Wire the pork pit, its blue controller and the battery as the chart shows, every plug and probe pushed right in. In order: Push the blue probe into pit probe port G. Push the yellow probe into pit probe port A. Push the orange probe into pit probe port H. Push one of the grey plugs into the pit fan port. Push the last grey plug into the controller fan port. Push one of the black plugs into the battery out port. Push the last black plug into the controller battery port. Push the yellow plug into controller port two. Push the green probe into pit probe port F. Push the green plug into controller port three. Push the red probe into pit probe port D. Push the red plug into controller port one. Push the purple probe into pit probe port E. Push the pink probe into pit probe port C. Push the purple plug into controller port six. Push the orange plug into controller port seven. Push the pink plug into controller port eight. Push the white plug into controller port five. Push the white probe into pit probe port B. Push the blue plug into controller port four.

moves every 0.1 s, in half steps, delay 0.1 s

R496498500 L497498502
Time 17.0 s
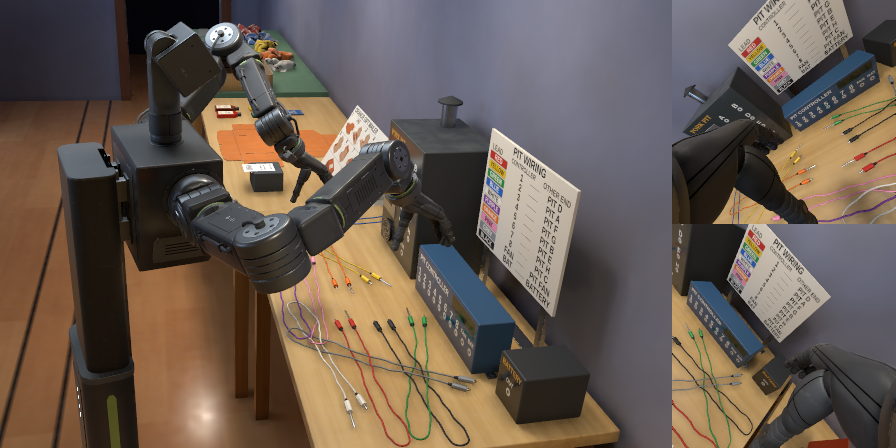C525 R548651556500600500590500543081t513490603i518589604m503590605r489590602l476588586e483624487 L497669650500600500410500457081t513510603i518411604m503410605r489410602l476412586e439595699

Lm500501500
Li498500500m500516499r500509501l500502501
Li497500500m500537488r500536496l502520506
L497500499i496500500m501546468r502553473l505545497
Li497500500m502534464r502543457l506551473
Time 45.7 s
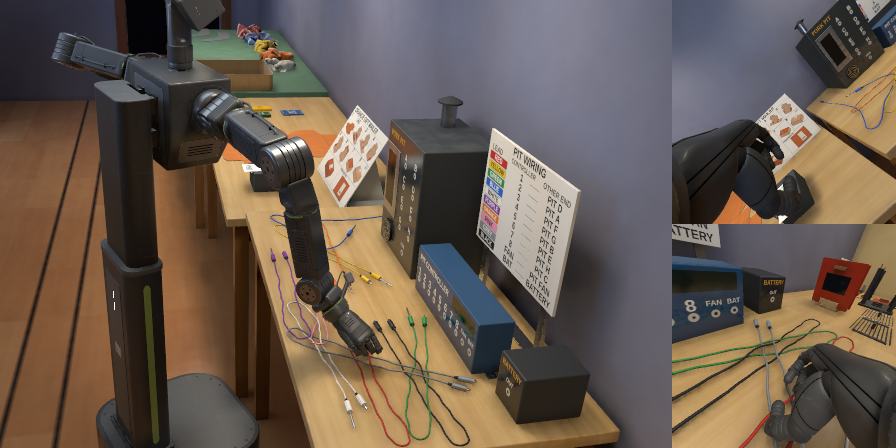C525 R538742616539587531563500422014t514521590i515557592m505536562r492534556l482533550e485634623 L393689842534594508408535480013t514479591i514442591m505463562r491466556l482467550e304623795

B511572579
B511572578
B511570576
B512566573
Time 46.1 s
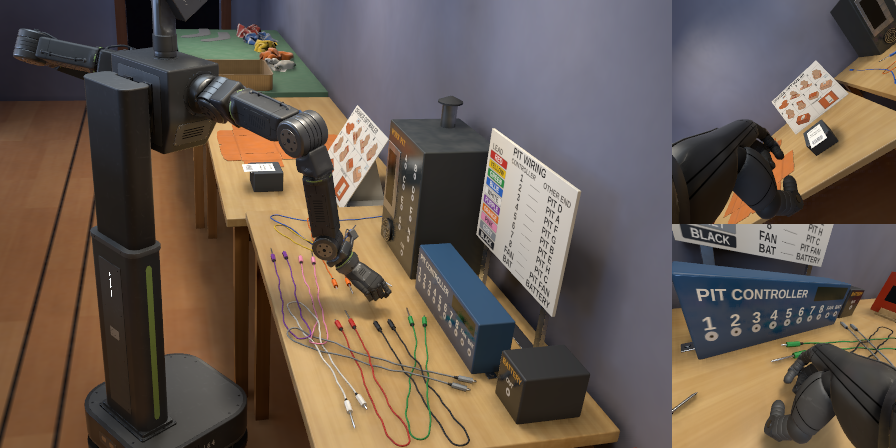C525 R541742678531587539579500438014t514521590i515557592m505536562r492534556l482533550e488635672 L349689865531594515415535460013t514479591i514442591m505463562r491466556l482467550e273623799

B511562569
B510557563
B509552557
B509545550
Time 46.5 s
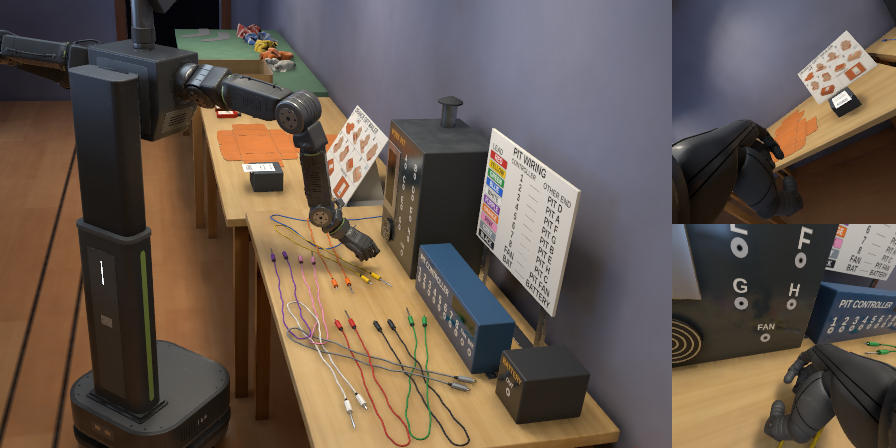C525 R533742728523587544589500454014t514521590i515557592m505536562r492534556l482533550e483635712 L310689876528594521424535445013t514479591i514442591m505463562r491466556l482467550e248623797

B508538542
B506530533
B504522524
B503513515
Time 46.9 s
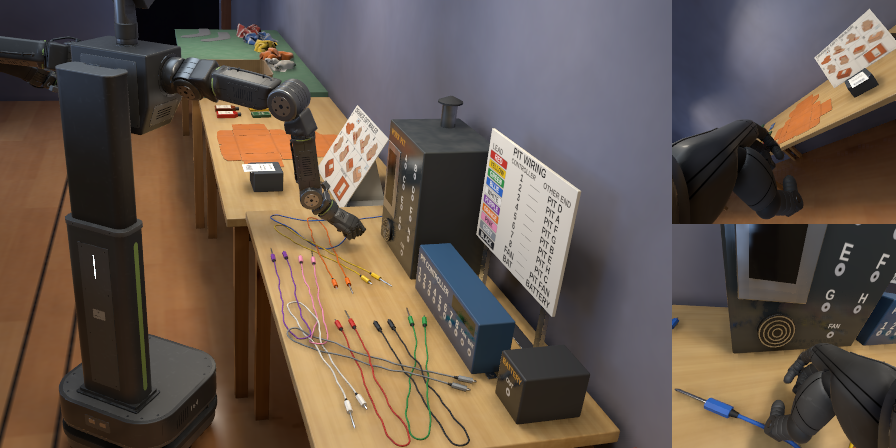C525 R525741755519587546593500463014t514521590i515557592m505536562r492534556l482533550e476635733 L287689878526594523430535437013t514479591i514442591m505463562r491466556l482467550e234623794

hold
hold
B500500500
hold
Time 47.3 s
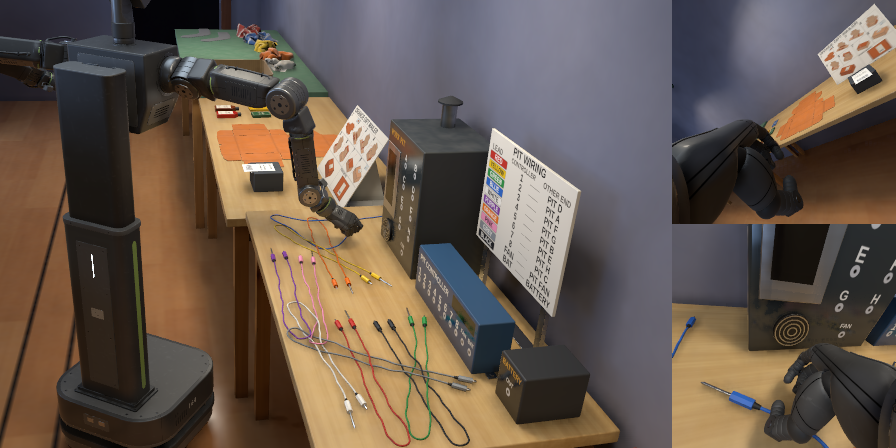C525 R525742757518587547594500465014t514521590i515557592m505536562r492534556l482533550e476635736 L286689878525594524431535437013t514479591i514442591m505463562r491466556l482467550e233623793

R499500503
hold
R500502504
hold
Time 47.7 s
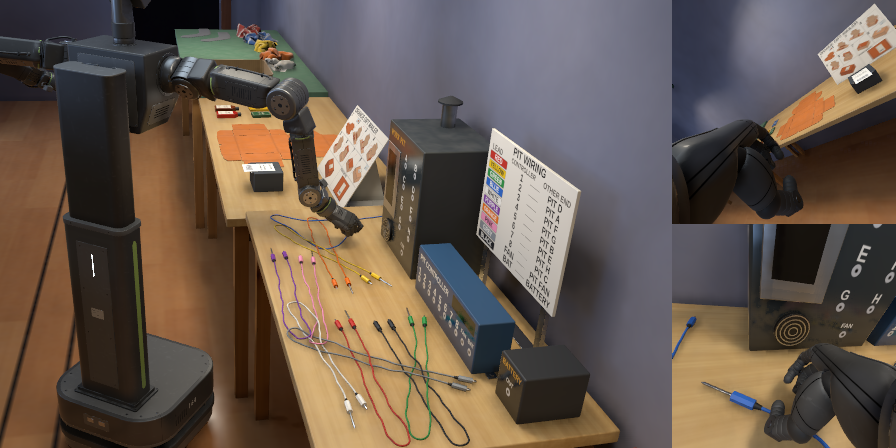C525 R525742758518587547594500465014t514521590i515557592m505536562r492534556l482533550e476635736 L285689878525594524431535437013t514479591i514442591m505463562r491466556l482467550e233623793

hold
hold
hold
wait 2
R500508516
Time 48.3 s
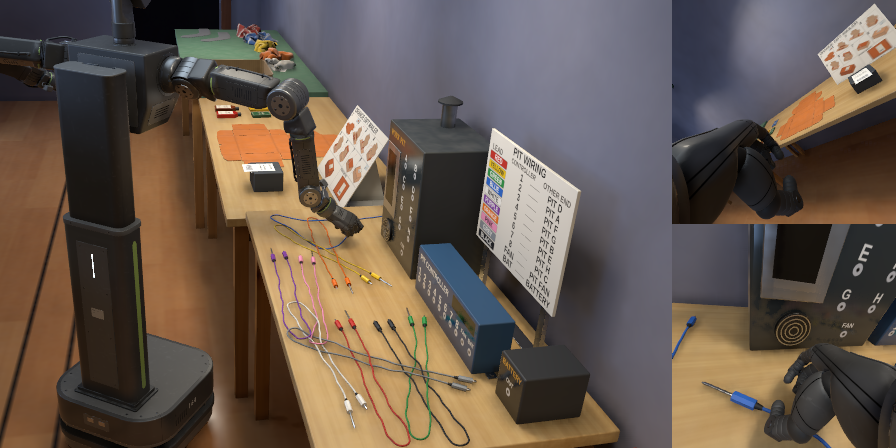C525 R525742758518587547594500465014t514521590i515557592m505536562r492534556l482533550e476635736 L285689878525594524431535437013t514479591i514442591m505463562r491466556l482467550e233623793

R505518535500498500500
R508528551500496500500
R510534555500494500500
R506536541
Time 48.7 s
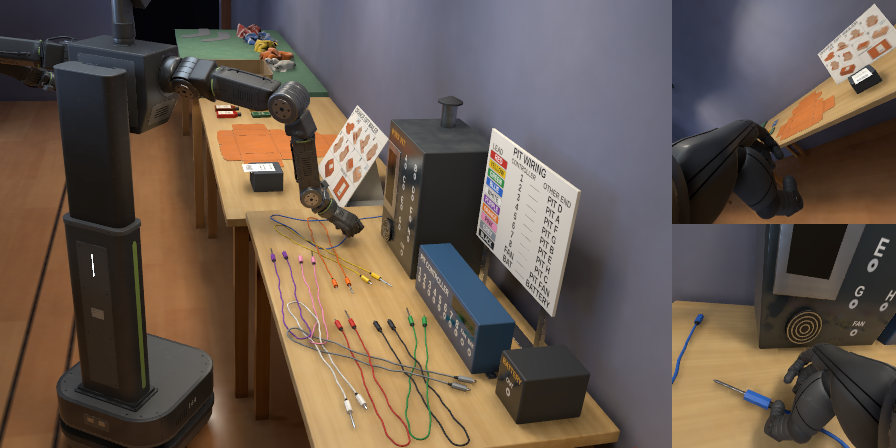C525 R526746764517587547594500466014t514521590i515557592m505536562r492534556l482533550e477639739 L285689878525594524431535437013t514479591i514442591m505463562r491466556l482467550e233623793

R503534524
R501526509
R499518503
R500510500
